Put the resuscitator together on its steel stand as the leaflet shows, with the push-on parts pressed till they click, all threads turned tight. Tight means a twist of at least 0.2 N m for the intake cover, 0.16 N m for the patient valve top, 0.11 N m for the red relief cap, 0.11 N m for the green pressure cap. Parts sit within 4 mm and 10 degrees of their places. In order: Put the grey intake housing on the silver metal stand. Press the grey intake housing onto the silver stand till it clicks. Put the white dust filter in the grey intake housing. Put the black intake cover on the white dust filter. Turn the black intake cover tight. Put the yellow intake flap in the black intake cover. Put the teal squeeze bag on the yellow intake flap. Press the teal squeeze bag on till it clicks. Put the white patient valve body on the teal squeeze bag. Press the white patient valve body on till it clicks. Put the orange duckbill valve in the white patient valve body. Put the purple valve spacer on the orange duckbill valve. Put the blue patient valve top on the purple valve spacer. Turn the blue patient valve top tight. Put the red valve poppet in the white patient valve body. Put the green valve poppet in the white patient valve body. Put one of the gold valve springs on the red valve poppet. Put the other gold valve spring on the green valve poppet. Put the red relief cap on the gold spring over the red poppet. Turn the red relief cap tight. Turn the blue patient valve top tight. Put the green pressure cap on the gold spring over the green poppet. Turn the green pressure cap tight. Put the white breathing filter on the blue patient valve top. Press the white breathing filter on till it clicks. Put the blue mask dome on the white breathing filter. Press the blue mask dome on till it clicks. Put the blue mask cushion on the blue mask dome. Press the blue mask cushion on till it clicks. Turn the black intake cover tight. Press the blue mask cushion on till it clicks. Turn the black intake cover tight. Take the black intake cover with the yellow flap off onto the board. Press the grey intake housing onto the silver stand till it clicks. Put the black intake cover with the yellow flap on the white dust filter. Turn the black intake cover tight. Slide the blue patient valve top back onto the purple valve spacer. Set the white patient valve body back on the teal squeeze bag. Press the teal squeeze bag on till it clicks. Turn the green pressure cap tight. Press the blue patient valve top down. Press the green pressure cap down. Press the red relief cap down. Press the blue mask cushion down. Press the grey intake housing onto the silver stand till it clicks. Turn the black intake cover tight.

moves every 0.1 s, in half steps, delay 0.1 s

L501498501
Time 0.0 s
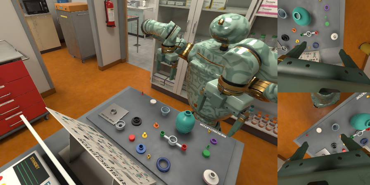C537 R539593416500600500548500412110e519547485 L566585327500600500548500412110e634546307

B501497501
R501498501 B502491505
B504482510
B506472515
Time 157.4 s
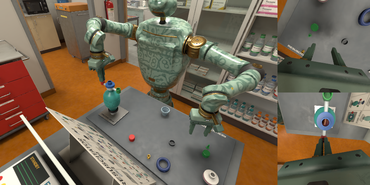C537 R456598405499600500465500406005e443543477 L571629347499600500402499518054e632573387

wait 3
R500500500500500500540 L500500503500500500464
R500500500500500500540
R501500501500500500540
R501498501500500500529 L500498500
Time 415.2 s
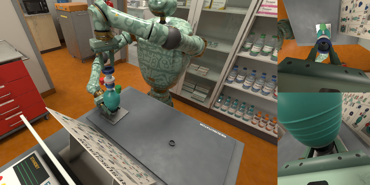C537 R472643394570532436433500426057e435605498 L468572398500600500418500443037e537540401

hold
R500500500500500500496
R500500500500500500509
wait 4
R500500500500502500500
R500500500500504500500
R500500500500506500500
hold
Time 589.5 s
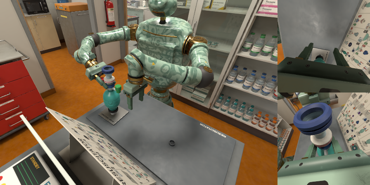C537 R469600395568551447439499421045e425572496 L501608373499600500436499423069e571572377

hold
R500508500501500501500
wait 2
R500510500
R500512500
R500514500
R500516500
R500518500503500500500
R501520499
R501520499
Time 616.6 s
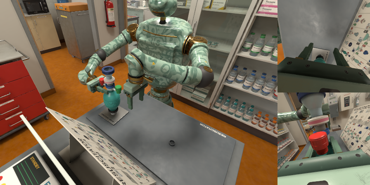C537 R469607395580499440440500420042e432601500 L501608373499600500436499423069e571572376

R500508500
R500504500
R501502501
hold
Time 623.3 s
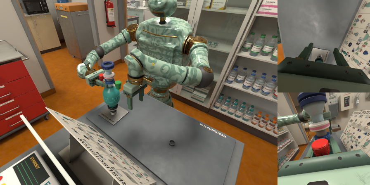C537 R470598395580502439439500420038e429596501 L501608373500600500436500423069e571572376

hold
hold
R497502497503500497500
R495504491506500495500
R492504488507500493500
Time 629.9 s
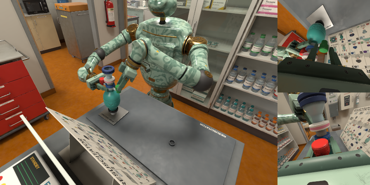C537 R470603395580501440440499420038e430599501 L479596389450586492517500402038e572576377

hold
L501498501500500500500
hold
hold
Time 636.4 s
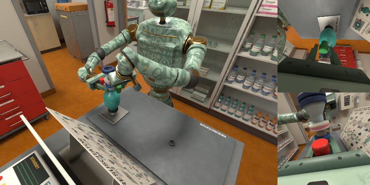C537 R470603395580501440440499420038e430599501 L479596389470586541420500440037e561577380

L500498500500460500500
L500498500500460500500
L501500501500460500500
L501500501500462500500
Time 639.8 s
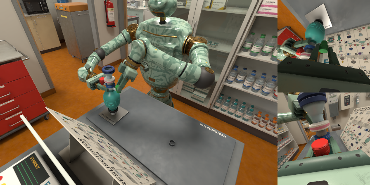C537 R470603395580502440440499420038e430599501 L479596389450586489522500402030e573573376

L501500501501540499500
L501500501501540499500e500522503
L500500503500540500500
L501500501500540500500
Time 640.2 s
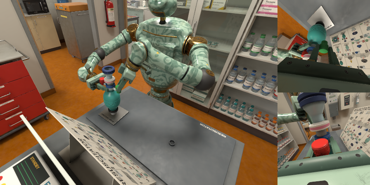C537 R470604395580502440440500420038e430599501 L479596389450586504494500400030e573577377

L503500503500540500500
L501500501500540500500
L501500501500540500500
L501500501501540499500
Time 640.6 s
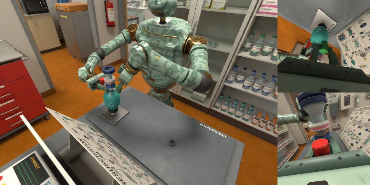C537 R470603395580502440440500420038e430599501 L479596389452586518465500406030e571579377

L501500501501540499500
L501500501500540500500
L501500501500540500500
L501500501500538500500
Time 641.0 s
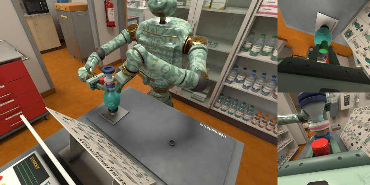C537 R470603395580502439439500420038e430599501 L479596389460586531439500420030e567578378

L501500501500538500500
L501500501500540500500
L501500501500540500500
L501500501500540500500
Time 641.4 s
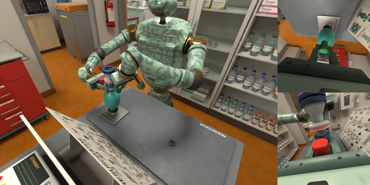C537 R470603395580502439439500420038e430599501 L479596389470586541419500441030e561576380

L501500501500540500500
L501500501499540499500
L501500501499538499500
L501500501500538500500
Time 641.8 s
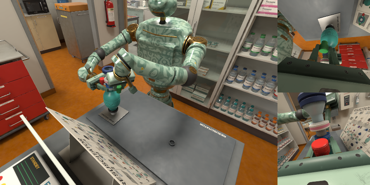C537 R470604395580501439439500420038e431599501 L479596389483586548406500467030e553572383

L503500500500540500500
L501502499500538500500
L501502499499524499500
L501500499499508499500
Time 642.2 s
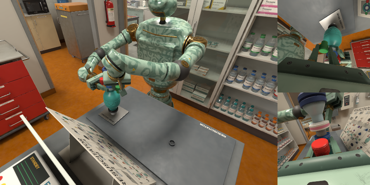C537 R470604395579502439439500421038e431599501 L479596389496586551400500493030e546568387

hold
hold
hold
hold
hold
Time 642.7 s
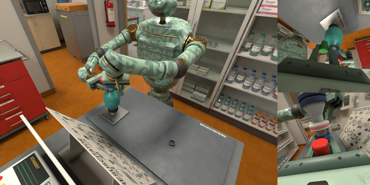C537 R470603395579501439439500421038e431599501 L479596389497586551400500495030e546568387

L503500500499498499508
hold
L501500501
hold
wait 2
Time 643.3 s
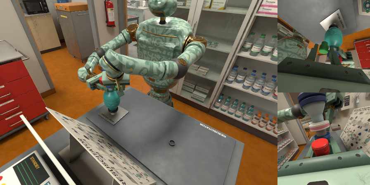C537 R470603395580501440440500420038e431599501 L479596389497586550400500494038e546568387

L500498503500492500500
L500498503500476500500
L501498501500464500500
L503498500500460500500
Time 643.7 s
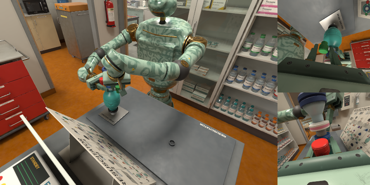C537 R470603395580501440440500420038e431599501 L479596389490586549402500480038e550571385

L501498501500460500500
L499498501501460501500e536526485
L500498500501460501500
L501498501500460500500
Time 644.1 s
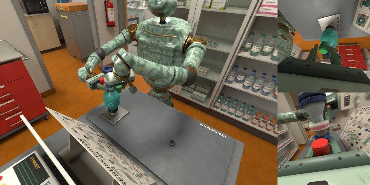C537 R470603395580501440440499420038e431599501 L479596389476586545412500452038e558575381

L501498501500460500500
L501498501500460500500
L500498500500460500500
L501500501500460500500
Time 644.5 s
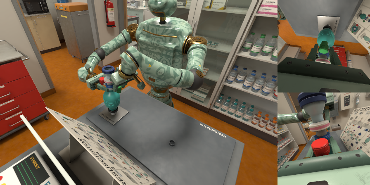C537 R470603395580501440440499420038e431599501 L479596389464586536430500429038e565578379

L501500501500462500500
L501498501500460500500
L499498501500460500500
L501500501500460500500
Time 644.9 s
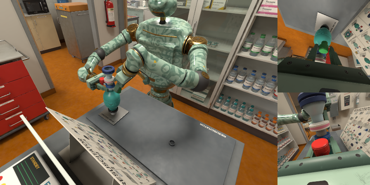C537 R470603395580501440440499420038e431599501 L479596389456586524453501412038e570578377

L501498501500462500500
L501498501500462500500
L500498500500460500500e507500499
L500498500499460501500
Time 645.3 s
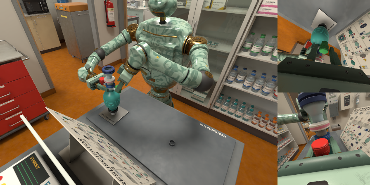C537 R470603395580501440440499420038e431599501 L479596389451586511480501402038e573577377

L500498500499460501500
L501498501500460500500
L501498501500460500500
L501500501500460500500
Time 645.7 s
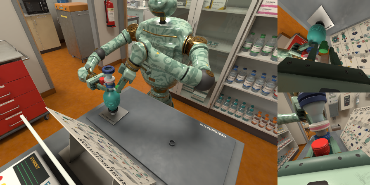C537 R470603395580501440440499420038e431599501 L479596389450586496509500400038e573575376

L500498500500470500500
L501498501500484500500
hold
hold
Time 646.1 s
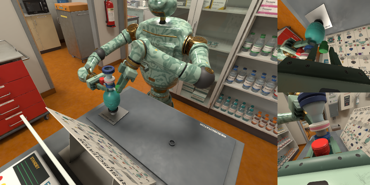C537 R470603395580501440440499420038e431599501 L479596389451586488523500403038e572573376

hold
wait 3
L500498500500500500497
hold
L501498501500500500497
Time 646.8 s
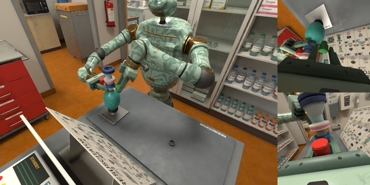C537 R470603395580501440440499420038e431599501 L479596389451586489523500403035e572573376

hold
L501500501500500500497
hold
L500500500500500500497
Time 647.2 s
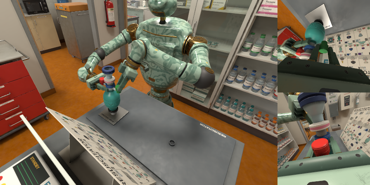C537 R470603395580501439439500420038e431599501 L479596389451586489523501403029e572573376

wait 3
L501500501500516500500
L501500501500534500500
L501500501500540500500
L500500503500540500500
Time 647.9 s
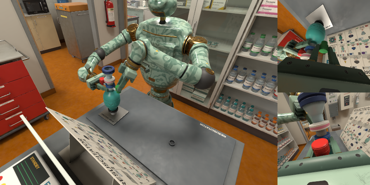C537 R470603395580502439439500420038e430599501 L479596389449586496508501400029e574575376

L500500503500540500500
L500500503500542500500
L501500501500540500500
L501500501500540500500
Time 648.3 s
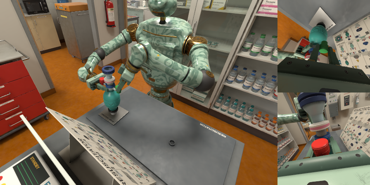C537 R470603395580502439439500420038e430599501 L479596389450586511479500402029e573577377

L501500501500540500500
L501500501500540500500
L500500503500540500500
L501500501500540500500
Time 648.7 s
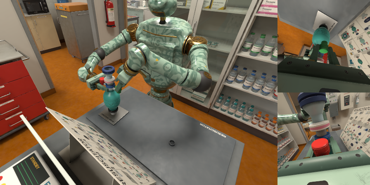C537 R470603395580502439439500420038e430599501 L479596389455586525452500412029e570578377

L501500501501540499500
L501500501501540499500
L501500501500540500500
L501500501500540500500
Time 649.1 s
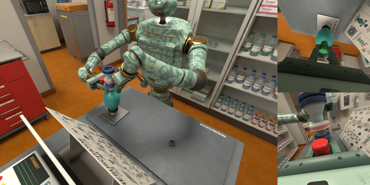C537 R470604395579502439439500421038e430599501 L479596389464586537429500430029e564577379

L500500503499542499500
L500500503500542500500
L500500503500540500500
L501500501500538500500
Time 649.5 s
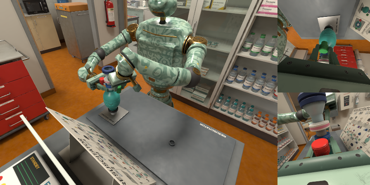C537 R469603395579501439439500421038e430599501 L479596389476586545412500453030e557574381

L501500504500526500507
hold
hold
hold
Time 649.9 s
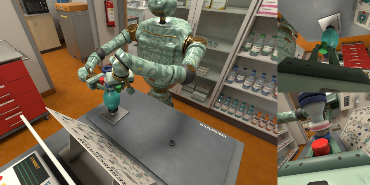C537 R469603395580501440440499420038e431599501 L479596388483586547406500466030e555572382

hold
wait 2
L500500506501510499500
L500500506501518499500
L500500506500524500500
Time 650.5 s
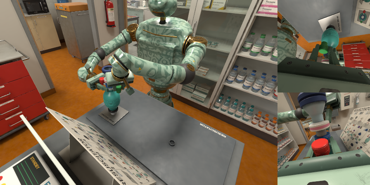C537 R469604396580501440440499420038e430599501 L479596388486586549404500472030e553571383

L500500506500522500500
hold
L498500504500504500500
L500500503500502500500
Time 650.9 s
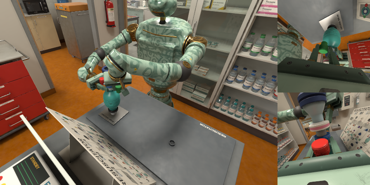C537 R469603396580501440440499420038e431599501 L479596388491586550402500482029e550570385

hold
hold
hold
hold
L500500503500500500506
L501500501
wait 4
L501500501500508500500
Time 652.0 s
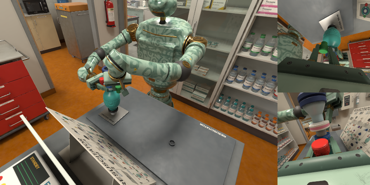C537 R469604395580501440440499420038e430599501 L479596388491586550402500482029e550570385

L501500501500514500500
L500500503500520500500
L500500503500520500500
L500500503500514500500
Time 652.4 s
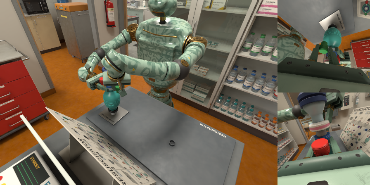C537 R470603395579502439439499421038e430599501 L479596388496586551400500492029e546568387

hold
hold
hold
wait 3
R501498501500500500515 L501500501500502500510
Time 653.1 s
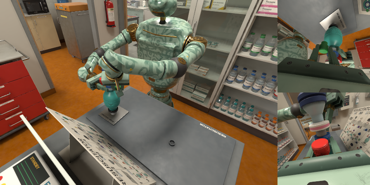C537 R469604395579502439439499421038e430599501 L479596388498586551400500495029e545567388

L501500501500502500508
R501500501
hold
hold
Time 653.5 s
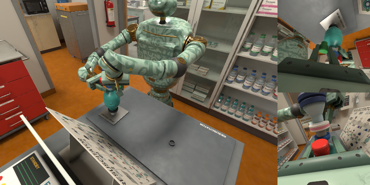C537 R470603395579502439439500421053e430599501 L479596388498586551400500496031e545567388

hold
hold
hold
L500498500500490500500
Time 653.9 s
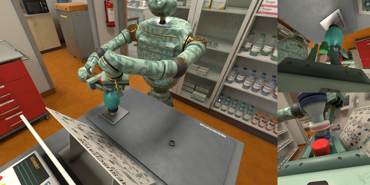C537 R470604395579502439439500421053e430599501 L479596388498586551400500496037e545567388

L500498500500476500500
R500494500500498500500 L503500500500464500500
R500488500501494499500 L503498500500460500500
R500482503501492499500 L501498501500460500500e540528481
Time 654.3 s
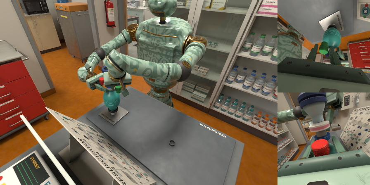C537 R469602395580501441441500420053e430599500 L479596388487586549403500474037e552571384

R498482504500490500500 L501498501500460500500
R500482503500490500500 L500500503500460500500
R501484501500490500500 L501498501500460500500
L501500501500460500500
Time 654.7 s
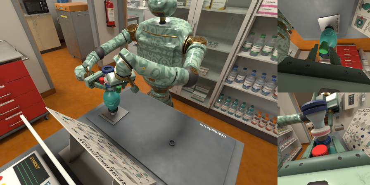C537 R469599396584501446446501416053e430596497 L479596389474586543415500447037e560576380

R499496501 L501498501500460500500
L501498501500460500500
L501498501500460500500
L501500501500470500500
